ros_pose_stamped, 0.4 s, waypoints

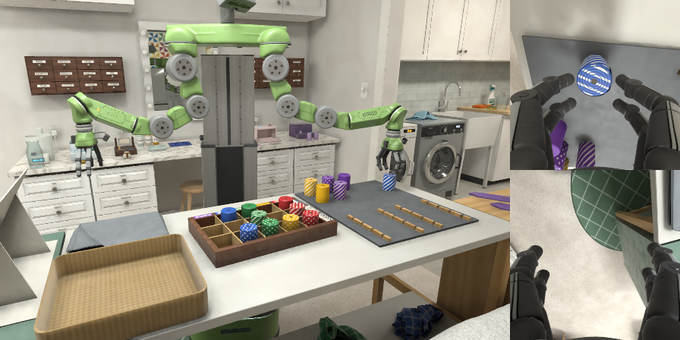R 178 -557 178, 0 0 -100, 100 1 0, 126, tips 18 -74 147, 18 74 147, -18 74 147, -18 -74 147. L 142 731 110, 0 -1 -100, 94 35 0, 51, tips 19 33 147, 18 -34 147, -18 -34 147, -18 34 147. Base. Camera 1562 -40 535, -96 10 -27, 11 99 -1
right_pose: {position: {x: 0.1783, y: -0.5567, z: 0.1783}, orientation: {x: -0.702, y: -0.712, z: -0.001, w: 0.002}}
right_gripper: {position: 0.1261}
right_thumb: {thumb_x: 0.0184, thumb_y: -0.0739, thumb_z: 0.1467}
right_index: {index_x: 0.0184, index_y: 0.0737, index_z: 0.1467}
right_middle: {middle_x: -0.0184, middle_y: 0.0737, middle_z: 0.1467}
right_ring: {ring_x: -0.0184, ring_y: -0.0737, ring_z: 0.1467}
left_pose: {position: {x: 0.1423, y: 0.7311, z: 0.1098}, orientation: {x: 0.570, y: 0.821, z: -0.003, w: 0.003}}
left_gripper: {position: 0.0511}
left_thumb: {thumb_x: 0.0187, thumb_y: 0.0331, thumb_z: 0.1469}
left_index: {index_x: 0.0184, index_y: -0.0340, index_z: 0.1468}
left_middle: {middle_x: -0.0184, middle_y: -0.0337, middle_z: 0.1471}
left_ring: {ring_x: -0.0184, ring_y: 0.0336, ring_z: 0.1469}
base: {forward: 0.0000, left: 0.0000, turn_left: 0.000}

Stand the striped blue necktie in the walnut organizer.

right_pose: {position: {x: 0.1787, y: -0.5575, z: 0.1778}, orientation: {x: -0.702, y: -0.712, z: 0.000, w: 0.002}}
right_thumb: {thumb_x: 0.0184, thumb_y: -0.0738, thumb_z: 0.1467}
right_index: {index_x: 0.0184, index_y: 0.0736, index_z: 0.1467}
right_middle: {middle_x: -0.0184, middle_y: 0.0736, middle_z: 0.1467}
right_ring: {ring_x: -0.0184, ring_y: -0.0736, ring_z: 0.1467}
left_pose: {position: {x: 0.1389, y: 0.7370, z: 0.1096}, orientation: {x: 0.570, y: 0.822, z: 0.001, w: 0.000}}
left_gripper: {position: 0.0510}
left_index: {index_x: 0.0184, index_y: -0.0339, index_z: 0.1469}
left_middle: {middle_x: -0.0184, middle_y: -0.0336, middle_z: 0.1472}
left_ring: {ring_x: -0.0184, ring_y: 0.0335, ring_z: 0.1470}
base: {forward: 0.0001, left: -0.0001, turn_left: 0.000}
